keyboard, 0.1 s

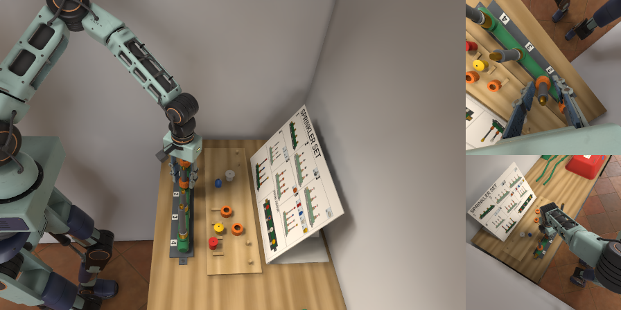R -93 822 671, -1 100 -1, -93 -1 38, 46. Base. Camera 912, 6 72 69, 100 -8 0

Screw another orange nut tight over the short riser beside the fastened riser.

> q12
